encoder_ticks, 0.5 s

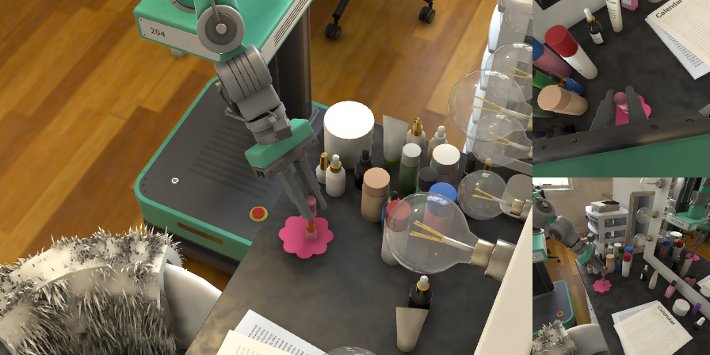R joints -38 10 30 96 -18 9 159, 454 436 106, 24 57 -79, 92 -39 0, 19. Torso joints 472. Camera 1145 784 1241, -50 -32 -80, -46 89 -6
1619,2167,2384,3142,1843,2151,3857,19,472

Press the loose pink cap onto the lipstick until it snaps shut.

1620,2179,2392,3139,1843,2135,3851,14,472
